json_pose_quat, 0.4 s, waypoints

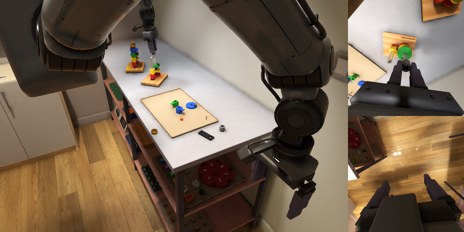R 346 -524 259, 0 0 -100, 0 -100 0, 94. L 510 609 198, 12 1 -99, 72 68 9, 23. Base. Camera 23 -733 686, 34 75 -57, 90 -43 -3
{"right": {"position": [0.346, -0.524, 0.259], "rotation": [0.000, -1.000, 0.000, 0.000], "gripper": 0.094}, "left": {"position": [0.510, 0.609, 0.198], "rotation": [0.052, 0.396, 0.916, 0.026], "gripper": 0.023}, "base": [0.000, 0.000, 0.000]}

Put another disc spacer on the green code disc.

{"left": {"position": [0.507, 0.608, 0.184], "rotation": [0.102, 0.394, 0.913, 0.040], "gripper": 0.000}, "base": [0.000, 0.001, 0.000]}
